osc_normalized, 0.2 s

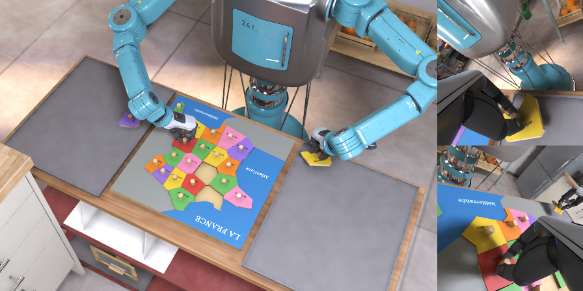R 483 -92 40, 1 -1 -100, -57 82 -1, 1, tips 15 36 124, 16 59 126, 7 45 63. L 367 302 69, 0 1 -100, 68 74 1, 1, tips 15 -35 124, 16 -59 125, 7 -44 69. Base. Camera 1258 395 1281, -52 -25 -81, -45 90 1

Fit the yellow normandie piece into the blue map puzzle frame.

[0.000, 0.000, 0.000, 0.000, 0.000, 0.000, 1.00, 0.000, 0.000, 0.000, 0.000, 0.000, 0.000, 0.000, 0.000, 0.000, 0.000, 0.000, 0.000, 0.000, 0.000, 0.000, 0.99, 0.000, 0.000, 0.000, 0.000, 0.000, 0.000, 0.000, 0.000, -0.012, 0.000, 0.000, 0.000]
